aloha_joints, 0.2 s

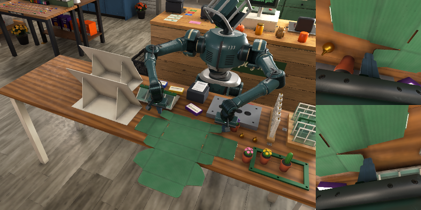R joints 94 34 -108 69 -72 88 31, 516 -243 33, -27 2 -96, 0 -100 -2, 0. L joints 94 23 -110 67 -69 86 42, 517 148 33, -26 -1 -97, 2 -100 1, 0. Torso joints 359. Base. Camera 1542 201 960, -72 -32 -62, -41 91 0
[1.642, 0.396, -1.913, 1.173, -1.199, 1.499, 0.725, 0.00, 1.632, 0.602, -1.891, 1.204, -1.255, 1.541, 0.545, 0.00, 0.359, 0.000, 0.000, 0.000]

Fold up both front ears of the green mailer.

[1.656, 0.402, -1.883, 1.183, -1.171, 1.500, 0.716, 0.00, 1.648, 0.605, -1.866, 1.214, -1.222, 1.551, 0.548, 0.00, 0.359, 0.000, 0.000, 0.000]
